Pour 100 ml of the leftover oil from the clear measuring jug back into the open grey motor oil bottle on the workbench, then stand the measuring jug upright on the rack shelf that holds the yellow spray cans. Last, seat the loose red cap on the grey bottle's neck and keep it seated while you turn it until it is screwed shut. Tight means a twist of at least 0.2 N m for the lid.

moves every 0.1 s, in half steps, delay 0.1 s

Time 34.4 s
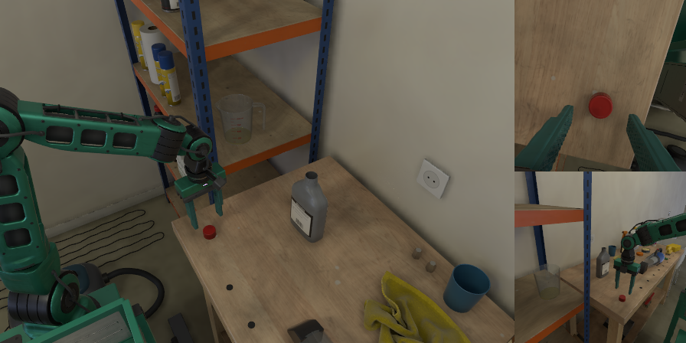C542 R459715433500600500419500442070e381597389

R503518497501500501493
R503538497501500501486
R503554497
R500558497500500500489
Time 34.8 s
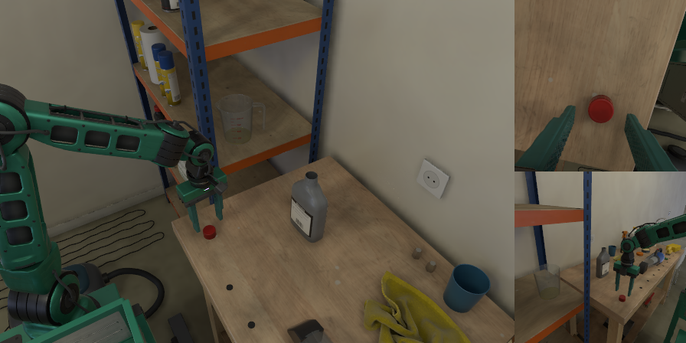C542 R459722433500600500419500442056e382598394

R501548499
R501534499
R503516497
hold
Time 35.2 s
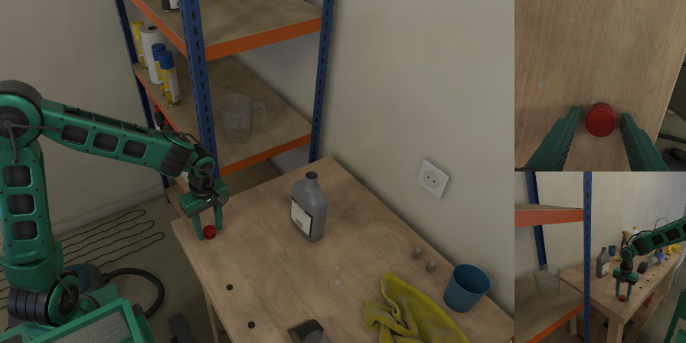C542 R460730433500600500419500442054e385600400

hold
R501498499500500500460
R501498499500500500460
R501498499500500500460
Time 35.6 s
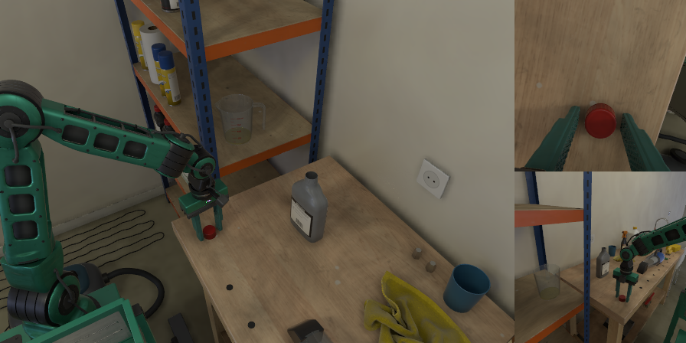C542 R460730433500600500419500442054e385600400

R501498499500500500460
R501500499500500500490
R501500499500500500490
R501500499500500500490
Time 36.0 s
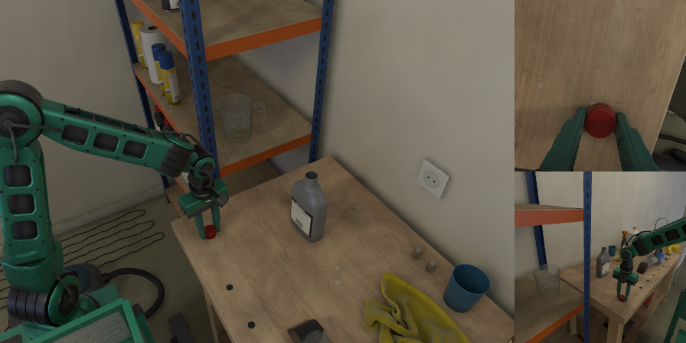C542 R460730433500600500419500442038e384600400

hold
hold
hold
hold
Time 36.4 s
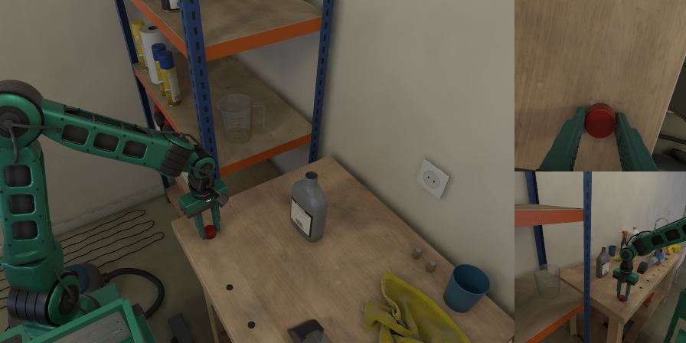C542 R460730433500600500419500442038e384600400

hold
R504486499
R510470498500498500500
R523448500500492500500
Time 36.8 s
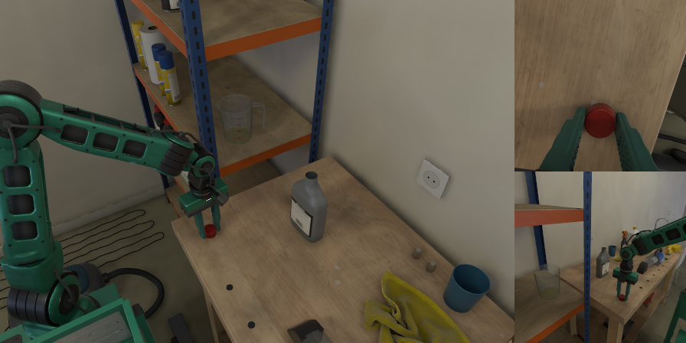C542 R460728433500600500419500442038e384599399

R538432501500484500500
R551422502500478500500
R558418503500474500500
R562420502500472500500
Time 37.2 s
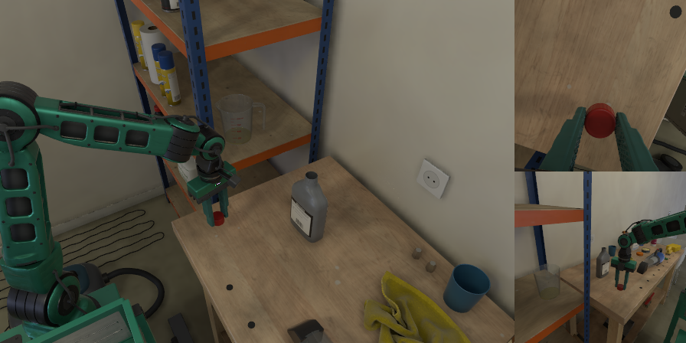C542 R470711434500600500429500430038e386599397

R568422502501470501500
R572424503501466501500
R572430503501466501500
R568438505500470500500
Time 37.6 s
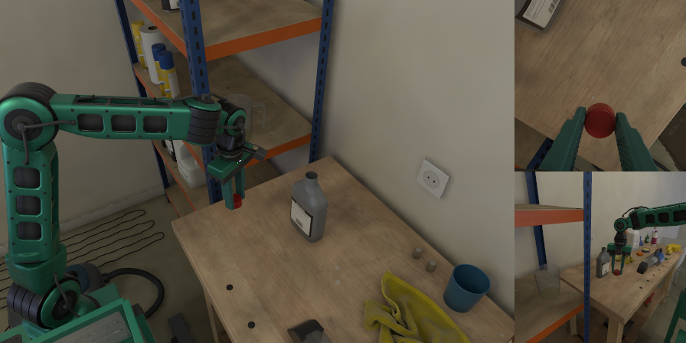C542 R484694435500600500448500415038e396602400

R564444503500472500500
R557450502501474501500
R557454502501478501500
R554458502501480501500
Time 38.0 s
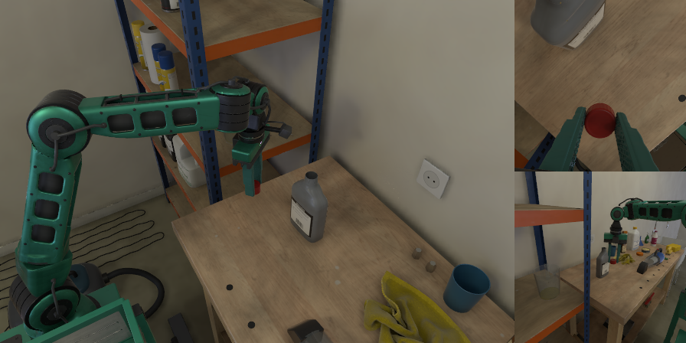C542 R496683436500600499465500406038e412606397

R554460502501480501500
R562458502501480501500e563526475
R565458505500480500500e563530481
R571456505501480499500
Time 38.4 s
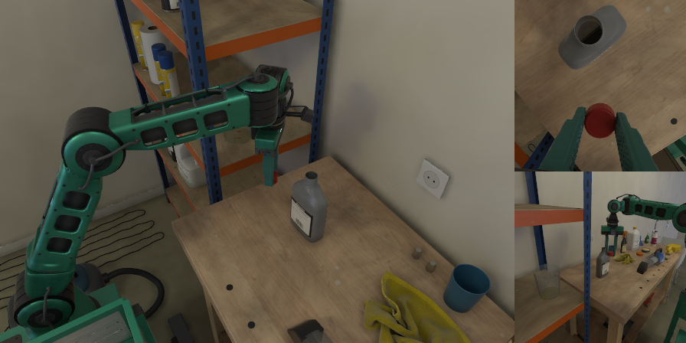C542 R509675436500600499479499402038e428612388

R576460507501480499500
R569468506501484501500
R551482505501490501500
R530490504
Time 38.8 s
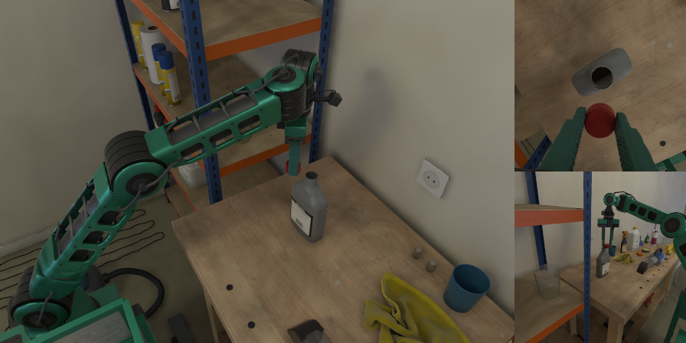C542 R522668437499600501490501401038e444624386

R513496504499498499500
hold
hold
hold
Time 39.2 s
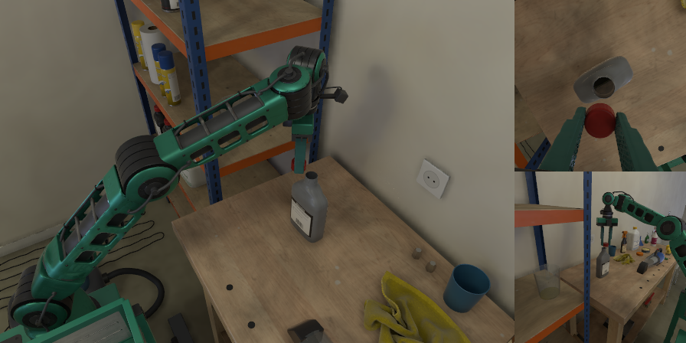C542 R524668438500600500491500400038e446625387

R513500498
R524502495
R534508494
R537510494
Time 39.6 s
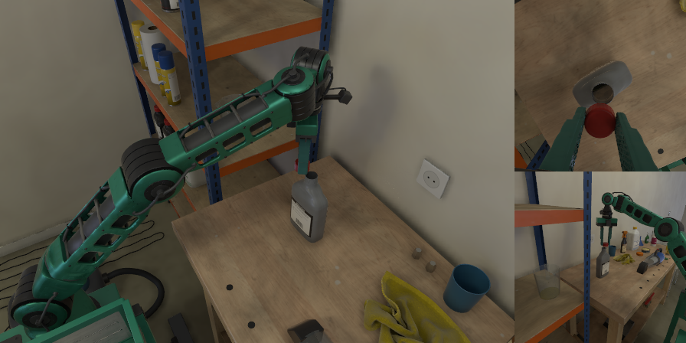C542 R527668437500600500491500400038e448627388

R534516497
R524516498
R513516498
R506514497
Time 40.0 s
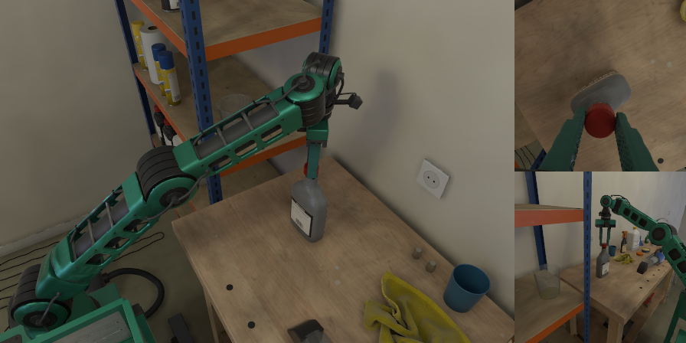C542 R532672437500600500491500400038e453634390

R503510497
R503508497
R503508500
R503508500
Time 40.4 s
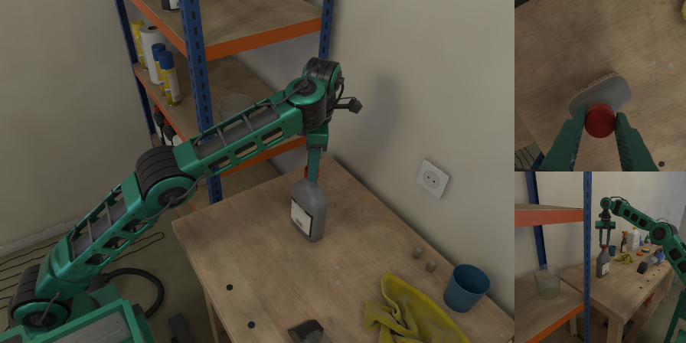C542 R532675437500600500491500400038e453633389

hold
hold
R503498497
hold
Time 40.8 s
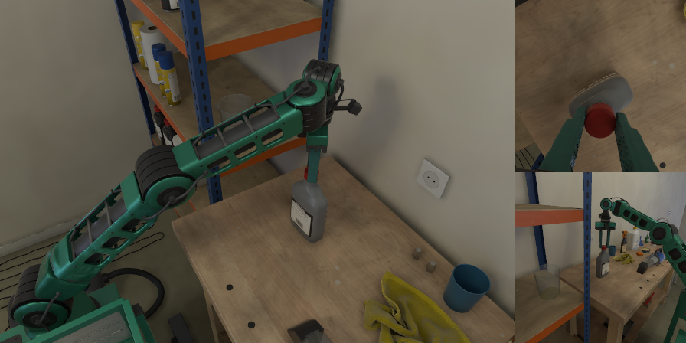C542 R532675437500600500491500400038e453633389

hold
hold
R501502499
R501506499
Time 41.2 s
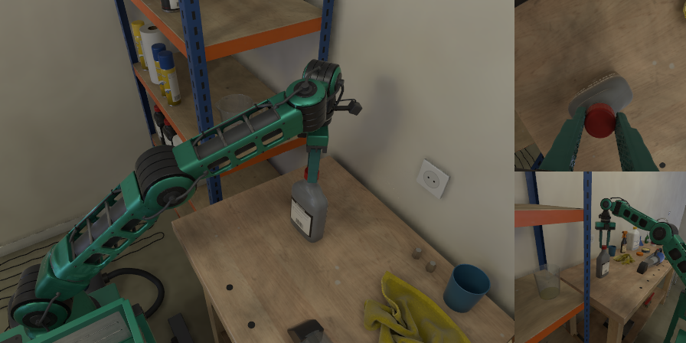C542 R532676437500600500491500400038e453633389

R501510499
R504512499
R504512499
R501512499
